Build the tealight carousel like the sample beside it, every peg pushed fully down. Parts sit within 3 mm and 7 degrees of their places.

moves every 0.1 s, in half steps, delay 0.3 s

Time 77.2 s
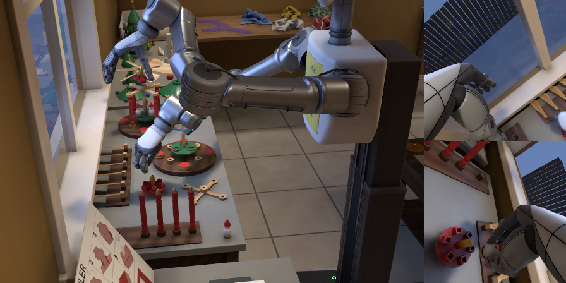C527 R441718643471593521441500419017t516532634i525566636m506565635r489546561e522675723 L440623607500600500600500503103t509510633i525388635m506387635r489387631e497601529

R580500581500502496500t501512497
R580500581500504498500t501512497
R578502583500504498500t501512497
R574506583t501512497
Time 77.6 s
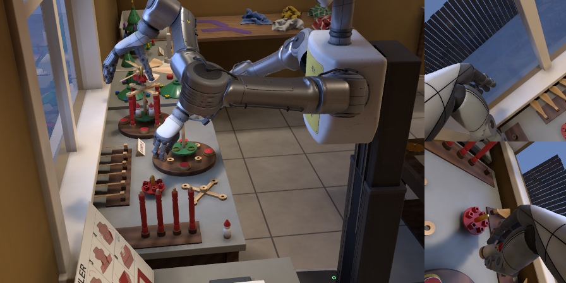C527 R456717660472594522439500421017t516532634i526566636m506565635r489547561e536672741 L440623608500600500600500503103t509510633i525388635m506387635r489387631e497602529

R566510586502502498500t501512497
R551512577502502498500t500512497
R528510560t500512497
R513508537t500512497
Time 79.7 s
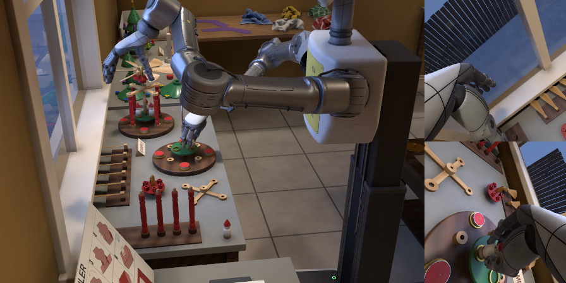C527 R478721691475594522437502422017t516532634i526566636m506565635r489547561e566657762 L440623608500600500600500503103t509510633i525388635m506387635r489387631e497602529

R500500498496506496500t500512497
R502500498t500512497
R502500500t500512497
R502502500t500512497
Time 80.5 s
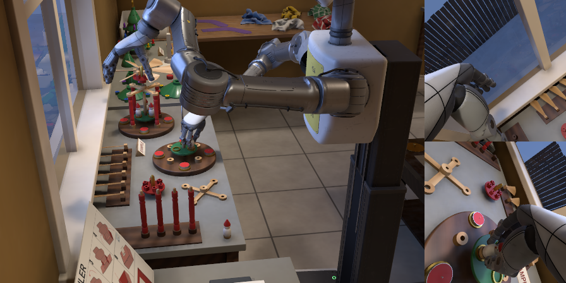C527 R478722691479596520433501426017t516532634i526566636m506565635r489547561e565657762 L440623608500600500600500503103t509510633i525388635m506387635r489387631e497602529

Rt499512497
R502500500t499512497
Rt499512497
Rt499512497
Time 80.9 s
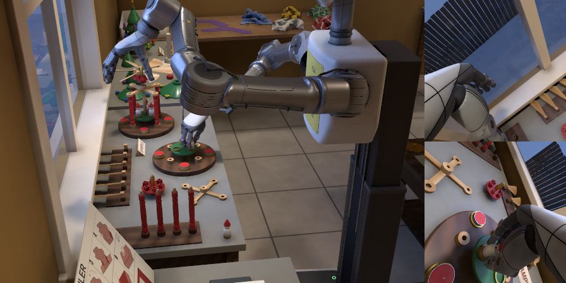C527 R478723691479596520433501425017t515532634i525566635m506565635r489547561e566659761 L440623608500600500600500503103t509510633i525388635m506387635r489387631e497602529

Rt499512497
R502500498t499509498i499494498m500497499
Rt500503500i500498500m500499500
R504498498t500499500i500501500m500501500
hold
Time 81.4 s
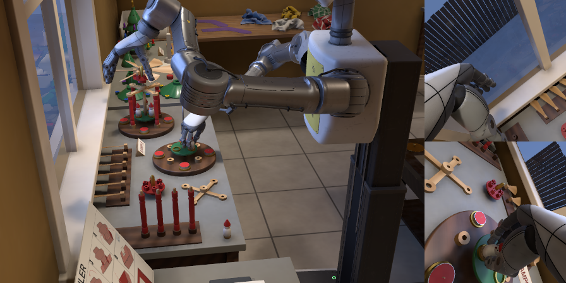C527 R478723691479596520433501426017t515532634i525566635m506565635r489547561e566659761 L440623608500600500600500503103t509510633i525388635m506387635r489387631e497602529

Ri500501500m500501500
Rt500499500i500501500m500501500
R502496498t500497500i500503500m500503500
R504490496t499493500i500508500m500509500r500499503
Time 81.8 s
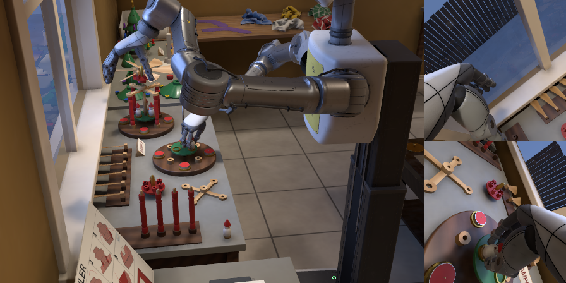C527 R479723691479596520433501426020t515530634i525567636m506566636r489547561e566659761 L440623608500600500600500503103t509510633i525388635m506387635r489387631e497602529

R506480496i500508500m500510500r500498506
R507466491t500497500r500497507
R511452487t500501500r500498506
R510440475r500499505
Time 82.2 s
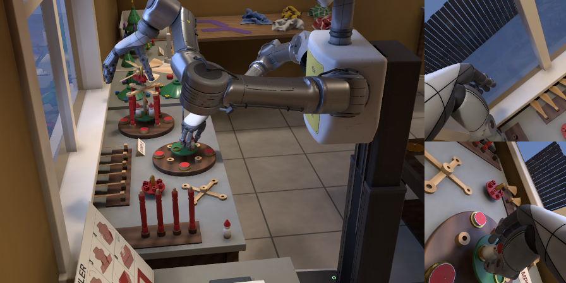C527 R479723691479596520433501426031t514525634i525573636m506572636r489546562e566658762 L440623608500600500600500503103t509510633i525388635m506387635r489387631e497602529

R505438462500498500500
R487458435500492500500
R472480410500488502500
R465494394502482502500
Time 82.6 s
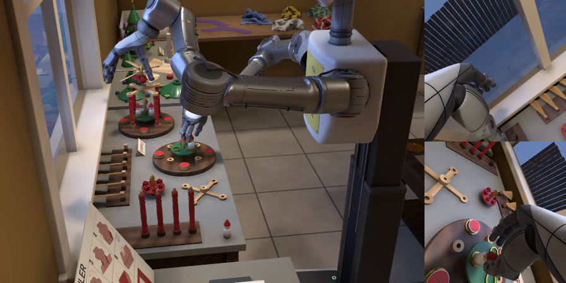C527 R480713687479596520433501425035t514525634i525576636m506577636r489543570e564654763 L440623608500600500600500503103t509510633i525388635m506387635r489387631e497602529

R468498392502480502500
R474498390500478502500
R480500391500476502500
R488500389500476502500
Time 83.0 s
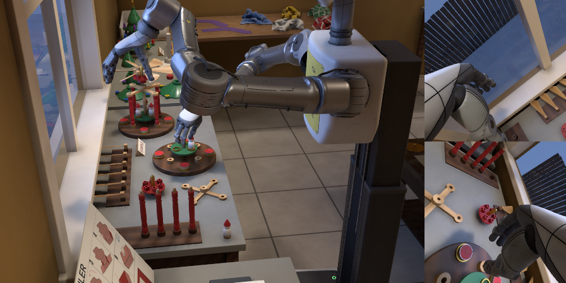C527 R474709669476595519441501419035t514525634i525576636m506577636r489543571e551661756 L440623608500600500600500503103t509510633i525388635m506387635r489387631e497602529

R494502390500476504500
R504504387500476504500
R512506389500476502500
R524506390498476502500
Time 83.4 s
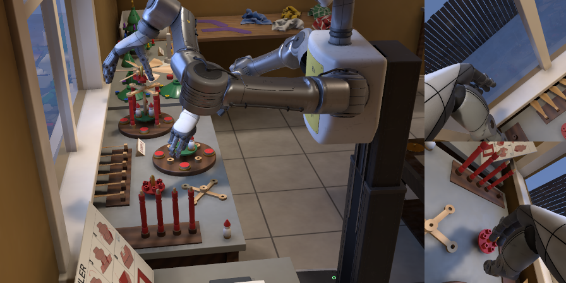C527 R470709647472595515455501411035t514525634i525576636m506577636r489543571e535668742 L440623608500600500600500503103t509510633i525388635m506387635r489387631e497601529

R533508393498476502500
R543510399500476504500e465520434
R549510402500476504500
R557512404498476502500
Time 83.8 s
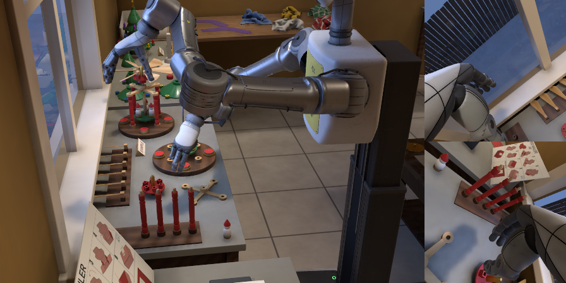C527 R473711624468594510471501404035t514525634i525576636m506577636r489543571e524674727 L440623607500600500600500503103t509510633i525388635m506387635r489387631e497601529

R562512408498478502500
R566512411500478502500
R570514413500478502500
R572516415498478502500
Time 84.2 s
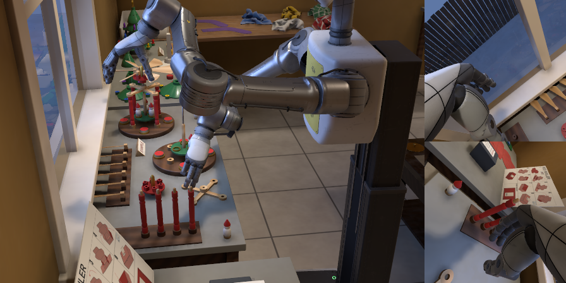C527 R483714604465594505487501401035t514525634i525576636m506577636r489543571e518679713 L440623607500600500600500503103t509510633i525388635m506387635r489387631e497601529

R575518419498480502500
R573520423498482500500
R569522429500484500500
R552526446500488500500
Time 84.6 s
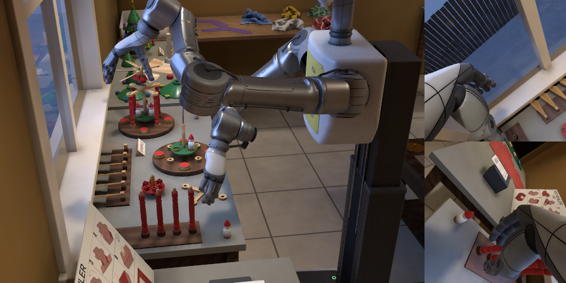C527 R497717586463593500502500400035t514525634i525576636m506577636r489543571e516685698 L440623607500600500600500503103t509510633i525388635m506387635r489387631e497601529

R536526465
R519518485498498500500
hold
hold
